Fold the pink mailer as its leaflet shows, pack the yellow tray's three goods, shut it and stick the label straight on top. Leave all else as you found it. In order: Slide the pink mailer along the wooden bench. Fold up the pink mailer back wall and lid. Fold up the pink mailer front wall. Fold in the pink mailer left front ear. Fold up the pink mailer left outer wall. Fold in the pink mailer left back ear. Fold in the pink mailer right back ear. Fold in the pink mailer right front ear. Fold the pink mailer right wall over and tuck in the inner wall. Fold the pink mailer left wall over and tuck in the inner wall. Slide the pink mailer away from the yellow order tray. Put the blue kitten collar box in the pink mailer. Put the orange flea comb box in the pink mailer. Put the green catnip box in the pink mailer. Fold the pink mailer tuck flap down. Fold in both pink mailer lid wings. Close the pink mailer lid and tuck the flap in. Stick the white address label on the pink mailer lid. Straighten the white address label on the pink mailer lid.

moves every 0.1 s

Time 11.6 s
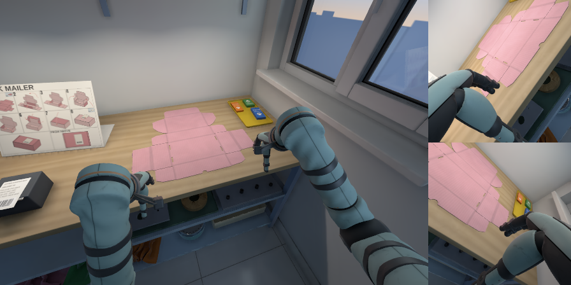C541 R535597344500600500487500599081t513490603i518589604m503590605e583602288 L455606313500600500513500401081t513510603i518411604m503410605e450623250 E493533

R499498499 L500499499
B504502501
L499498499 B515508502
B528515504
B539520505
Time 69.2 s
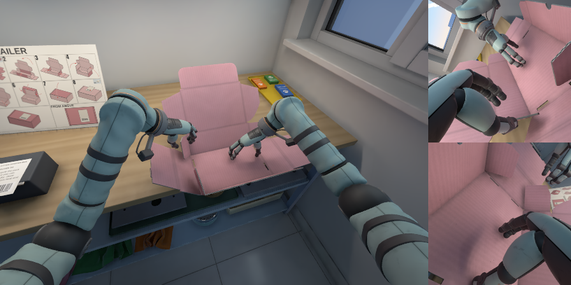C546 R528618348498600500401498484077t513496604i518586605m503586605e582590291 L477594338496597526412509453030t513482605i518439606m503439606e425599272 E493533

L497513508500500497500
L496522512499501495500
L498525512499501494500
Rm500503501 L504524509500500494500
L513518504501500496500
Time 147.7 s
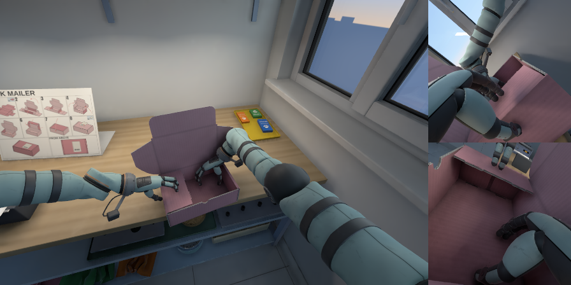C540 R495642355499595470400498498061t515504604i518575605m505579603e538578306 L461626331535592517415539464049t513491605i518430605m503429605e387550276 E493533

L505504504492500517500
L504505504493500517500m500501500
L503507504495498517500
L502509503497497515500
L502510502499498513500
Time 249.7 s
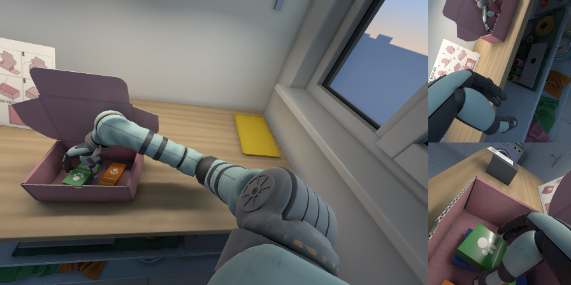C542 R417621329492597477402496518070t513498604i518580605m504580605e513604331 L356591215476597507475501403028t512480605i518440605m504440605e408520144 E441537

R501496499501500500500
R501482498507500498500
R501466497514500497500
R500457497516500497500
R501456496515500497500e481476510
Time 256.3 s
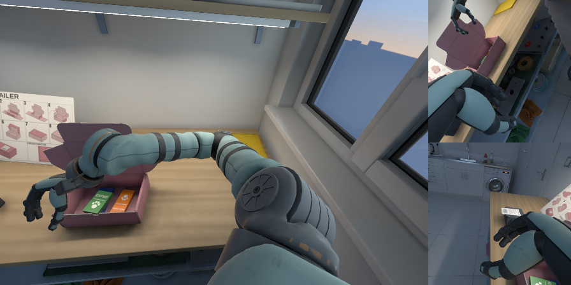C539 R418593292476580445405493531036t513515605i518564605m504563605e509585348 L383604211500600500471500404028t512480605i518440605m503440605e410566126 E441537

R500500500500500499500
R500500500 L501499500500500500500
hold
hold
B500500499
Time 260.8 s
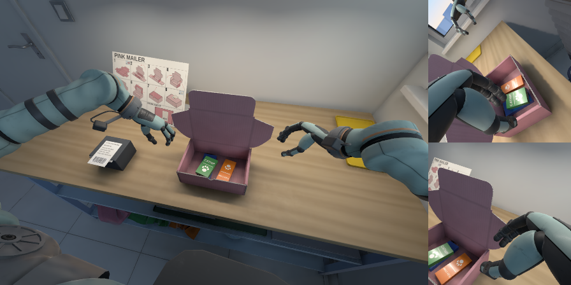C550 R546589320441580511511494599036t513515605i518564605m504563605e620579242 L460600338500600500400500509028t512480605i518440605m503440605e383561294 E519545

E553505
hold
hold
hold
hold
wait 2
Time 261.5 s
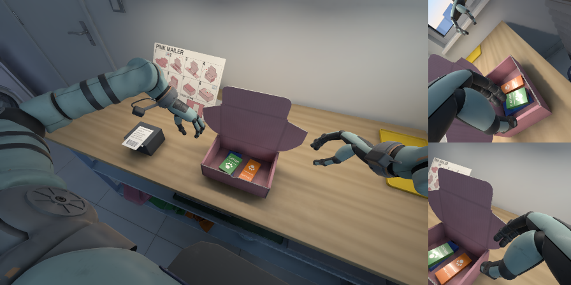C550 R558589313443580519524494597036t513515605i518564605m504563605e621579226 L475600342500600500403500522028t512480605i518440605m503440605e393561309 E527546

R502498507502501507500 L507515499500503500500t500501500
R503497516503502514500 L514531499500505500500t500502500i500499500m500499500
R504498519503503516500 L516536499500506500500
R505497519504503517500 L516536500500506500500
R504498518504503517500 L516536500501506500500
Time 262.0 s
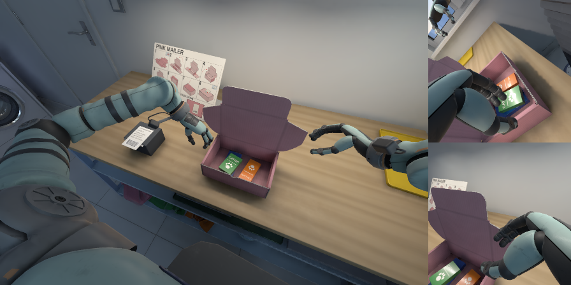C550 R559588321427564524529497596036t513515605i518564605m504563605e618585226 L481615342500600499405500531030t512482605i518440605m503440605e399573312 E527546

R503497518504503516500 L514532499501506500500
R503497518504503516500 L508519498
R504498518504504516500 L503505499
R504498518504504516500
R503498518504503517500
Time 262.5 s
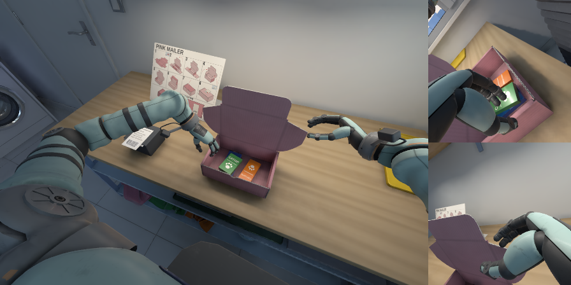C550 R560587331414540532534500594036t513515605i518564605m504563605e612593229 L485625343500600500407500536030t512482605i518439605m503439605e404580313 E527546

R503498519504503517500
R503498519503504516500
R502498519503503516500
R502498517504503515500
R501498510503502509500
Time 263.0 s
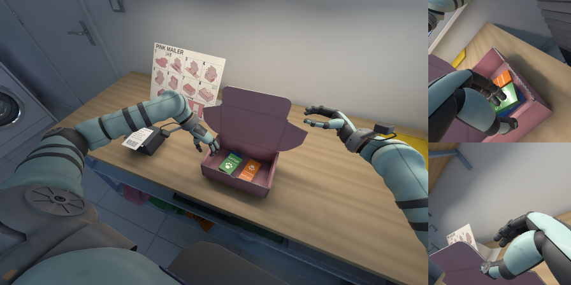C550 R561585343408509537538506592036t513515605i518564605m504563605e603600234 L485625343500600500407500536030t512482605i518439605m503439605e404580313 E527546

R500498502501501503500
hold
hold
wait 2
R500498498 L500499499
L501499499
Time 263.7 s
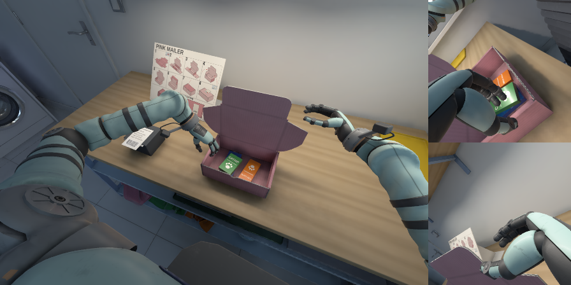C550 R562585344408503539539507592036t513515605i518564605m504563605e602601235 L485625343500600500407500536030t512482605i518439605m503439605e404580313 E527546

hold
R500498498
hold
hold
R489498503t500502500i500499500 L499510499t500497500i500502500
R479498508t500509498i500494499m500497499 L499522499t501491498i500505499m500503499
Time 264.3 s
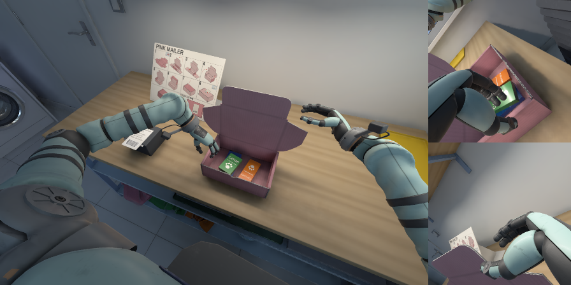C550 R558585346408503539539507592035t513516605i518563605m504563605e601601236 L485629343500600500407500536029t512481605i518440605m503439605e404581313 E527546

R476498510t500505500i500495500m500495500 L500526500t500495500i500505500m500505500
R476499509501500500500t500507499i500496500m500497500 L500524499t501490498i500506499m500503500
R476498509t501516496i500490498m500494499 L500513499t500501500i500501500
R478497508t500502500i500497500m500497500 L500502499t500498500i500502500m500501500
R487498504t500505499i500495499 Lt501489497i499508498m500505499
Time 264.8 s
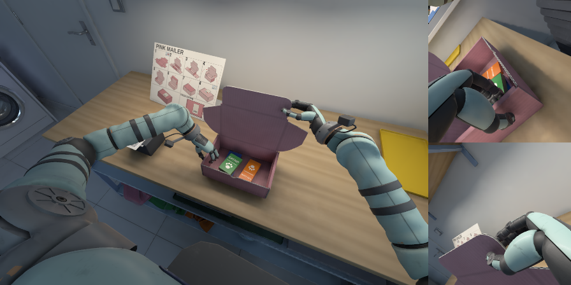C550 R546585351408503539539506592014t513528603i518554604m504557605e595602243 L485637343500600500407500536018t513475604i518446605m504443605e406586311 E527546

R496499500t501512496i499491497m500494498 Lt500501500i500501500m500501500
Rt500497501i500501500m499500500 Lt501492498i500506499m500504499
Rt500504499i500496499m500497499 Lt499506501i500496501m500501500
Rt501512496i500492498m500495499 Li500497501m500504501
Rt503527486i499481492m501489496
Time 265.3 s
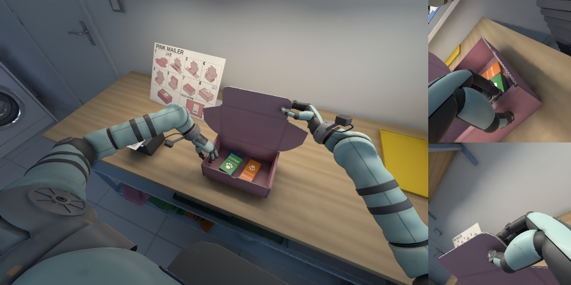C550 R545585351408503539539506592001t514536601i517547603m504552603e594602243 L485637343500600500407500536014t513474604i518447605m504448605e406586311 E527546

Rt499491503i500505502m500501501 Lt500503501m500504500
Ri500507503m500502503 Lm500506500
Rt500503499i500497499m500501501 Lt501494499i500505499m500503499
Rt503522490i499486494m500493497 Lt502480493i499513495m500506496
Rt505533482i499478489m500489494 Lt504469485i499521491m500509494
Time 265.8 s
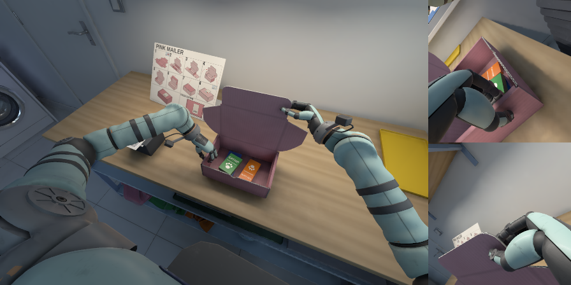C550 R545585351408503539539506592000t514537601i517547603m504549603e594602243 L485637343500600500407500536006t513470603i517452604m503452605e406586311 E527546

Rt499492503i500506502m500498501 Lt504470484i499519491m501511494
Rt500501500i500499500m500501501 Lm501512494
R500498498t502514494i500490496m500496499 Li500518491m501513494
Rt504528483i499481491m500492496
R500498498502500499500m500491496 Lt503472485
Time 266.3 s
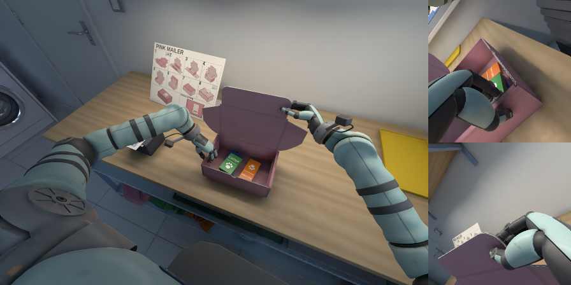C550 R545585351408503539539505592000t514538602i519547604m503548604e594602243 L485637343500600500407500536004t514469603i517453603m503452605e406586311 E527546

R499498496508501496500t504526484i498482491m501490495
R499499494514501493500e495507495
R498499494517501492500e496507495
R498498494518502492500i497481491e493508495
R498499493517502492500e480516495
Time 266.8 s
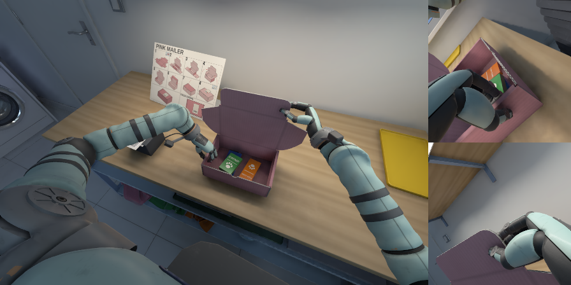C550 R545585349410504543540475588000t515538602i518548604m505546603e591606241 L485637343500600500407500536004t513469603i517453603m503452605e406586311 E527546

R498498493517502492500
R498499493518502492500 L500499498
R498499494518502491500i499479489m499494497
R498500494518502491500
R499501494517502491500e474506503
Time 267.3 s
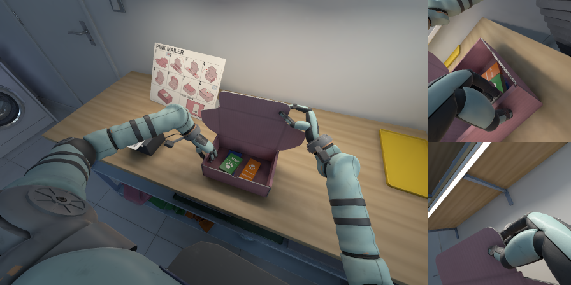C550 R544586347412503547537442573000t517538602i518549605m504544602e572616239 L486637343500600500407500536004t513469603i517453603m503452605e407586311 E527546

R499501494517502490500e484502503
R499500494517502490500e484501505
R498501494517502491500t499526483m500499499e486500506
R498501494517502491500e494498506 L500498499
R499501494517502490500t497524484i499477487m500500501e502496506
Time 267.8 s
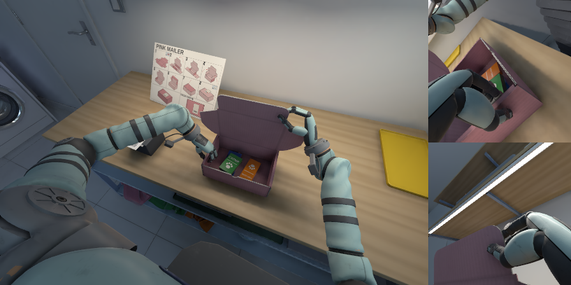C550 R543587344414502552527417548000t519540601i518550605m503542601e564617241 L486637343500600500407500536004t513469603i517453603m503452605e407586311 E527546

R499502494517502490500e503496507
R499503495517502490500t495522486i499476488m501497499e502496507
R499504496516502489500e503495508
R499505496516503489500e502495508
R499506495516503489500t492520488i500475487e501495508
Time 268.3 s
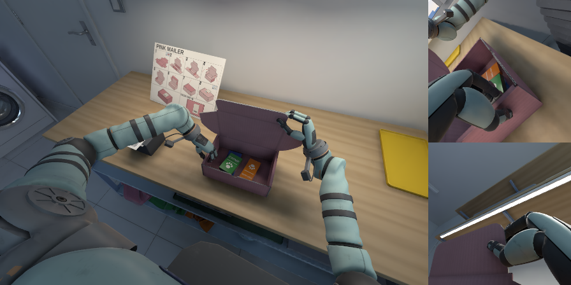C550 R542588342417501556512402518000t522543600i516551605m504540601e565615244 L486637343500600500407500536004t513469603i517453603m503452605e407586311 E527546

R499507495516503489500e503494508
R500507497516503489500e504494509
R500508498516503489500t489517489i500474486e503493510
R500509498515503488500
R500509499515503488500t487515489
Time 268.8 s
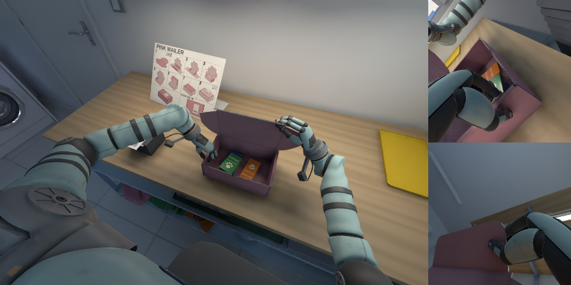C550 R541591341420499560492401488000t522545599i516552605m505542602e567612249 L486637343500600500407500536004t513469603i517453603m503452605e407586312 E527546

R501509499515504488500 Lt502473485
R500509499515503488500t487514490m500496497
R500509499514503488500
R501509500514503487500t487514490m500494496
R501509500514503486500
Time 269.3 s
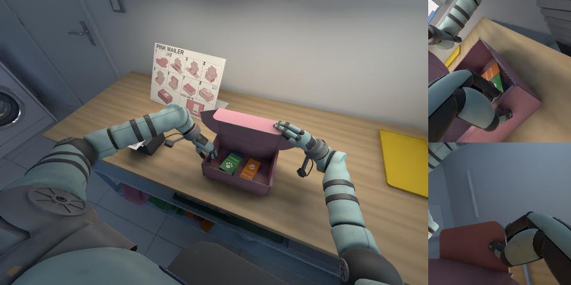C550 R541595341424497565470413460000t519543600i516552605m505545603e568607254 L486637343500600500407500536004t513469603i517453603m503452605e407586312 E527546

R501508501513503486500
R501508501513503487500
R501508501513503487500t488518489i500475487m500491495
R501507502513503486500
R501507502513503485500
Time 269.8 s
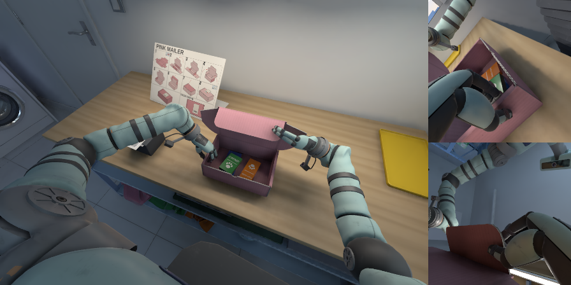C550 R542598342427496568449436442000t517539602i517549604m506545603e570603258 L485637343500600500407500536004t513469603i517453603m503452605e407586311 E527546

R501506502512503486500t489521486i500478488
R501504501507502491500
hold
hold
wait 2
R500500499498500500500t490524485i500480490m498492495
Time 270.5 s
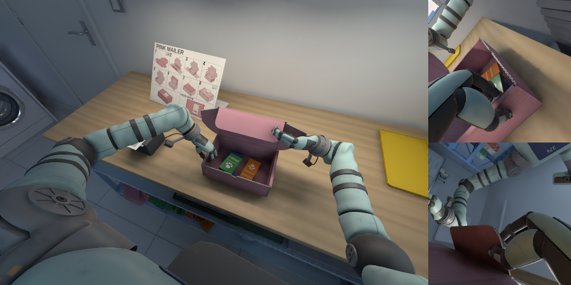C550 R542599343428495570443447437000t516537602i517548604m506545603e571601259 L485637343500600500407500536004t513469603i517453603m503452605e407586311 E527546

R500499499493499504500
R500497498487498509500
R500496497485498511500i500479489m501492495
R500496497485498511500
R500495497485498512500
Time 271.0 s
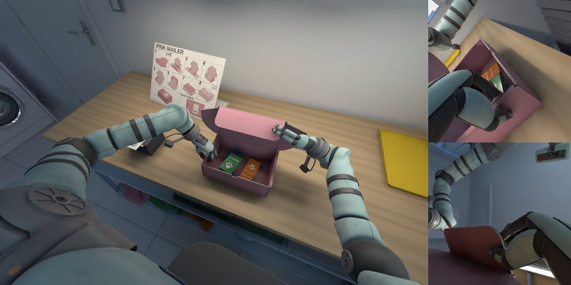C550 R542598342426498568457425451000t514537602i517548604m504545603e570604256 L485637343500600500407500536004t513469603i517453603m503452605e406586311 E527546

R500496497486498511500
R500497498492498506500i499480490
R500499498497499502500
hold
hold
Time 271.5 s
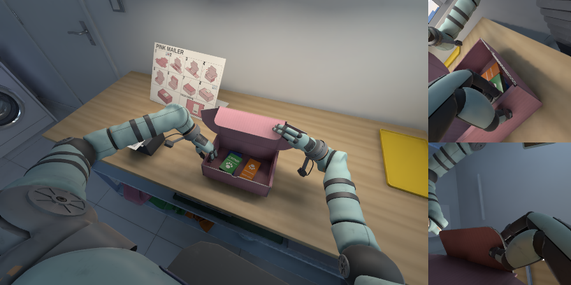C550 R541597341425498566465416458000t514538602i516548604m505546603e568606255 L485637343500600500407500536004t513469603i517453603m503452605e407586311 E527546

R500497498494499505500
R500496498488498510500e499507492
R500495497486498512500e498508490
R500495497485498512500e496508490
R500494498485498512500e498508489
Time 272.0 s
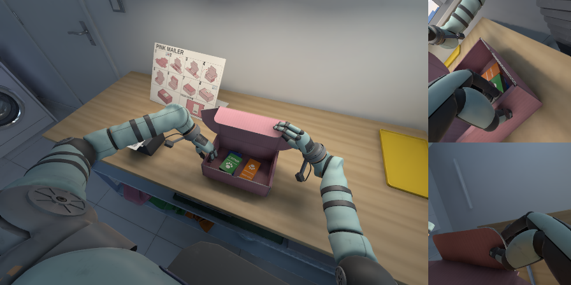C550 R541596341423499564483404478000t513538602i516548604m505546603e567610250 L485637343500600500407500536004t513469603i517453603m503452605e407586311 E527546

R500494498485498511500
R501494498486498511500
R501494498486499512500
R500493498485499512500t494523486m499489494
R501493498486498511500t493520488i500482491m499492496 Lt502476488i499517492m501512494
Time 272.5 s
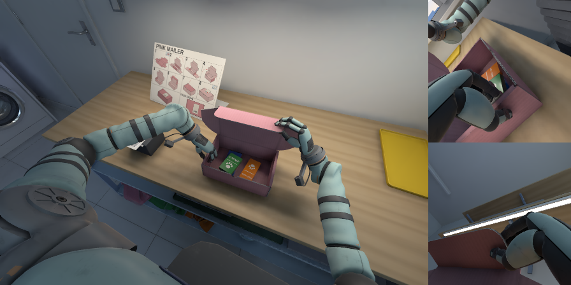C550 R541593341421500562505400507000t511538602i516548604m502546603e565615243 L486637343500600500407500536004t513469603i517453603m503452605e407586311 E527546

R502494499489499508500t494514493i500487494m500494497 Lt501480491i500514494m501510495
R502496499492499506500t497509496i500491497m502495498 L500497499t500486495i499510496m501507497
R502496498493499506500t499504499i500497499m500498499 Lt499495498i498504498m500503499
R502496498493499505500t501501500i500501500m499500500 L500497499t499500500i498500500m499500500
R502496498493499505500t501500500i500502500m499501500 L500497499i499499500m499499500
